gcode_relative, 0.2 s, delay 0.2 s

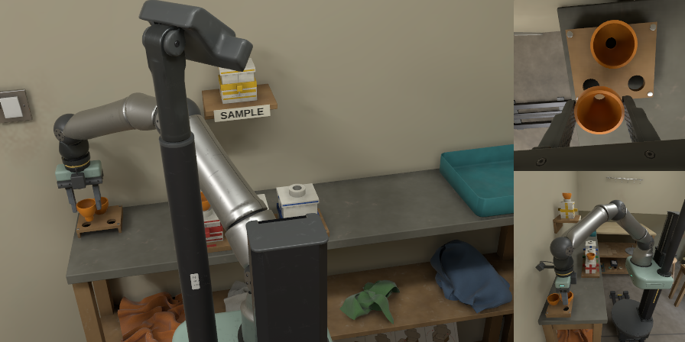R 529 424 88, 0 1 -100, 1 -100 -1, 51. Base. Camera -904 127 936, 87 -10 -49, -14 -99 -6

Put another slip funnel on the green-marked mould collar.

G91 G1 X-17.7 Y-41.5 Z25.8 A0.0 B0.0 C0.0 S41.7
